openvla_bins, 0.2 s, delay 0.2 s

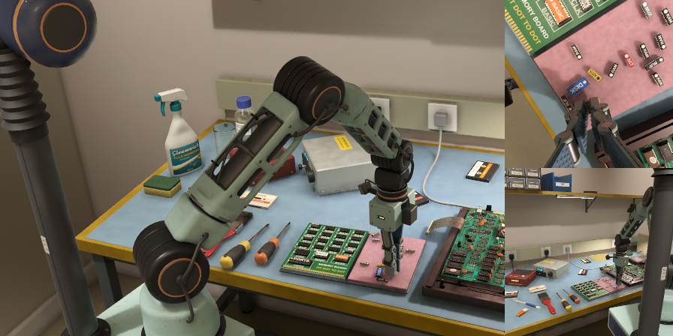R 311 216 1567, 10 88 47, 63 -42 66, 7. Base. Camera 1815, -10 -88 -46

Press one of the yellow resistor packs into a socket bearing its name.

128 128 128 135 195 163 1 128 128 128
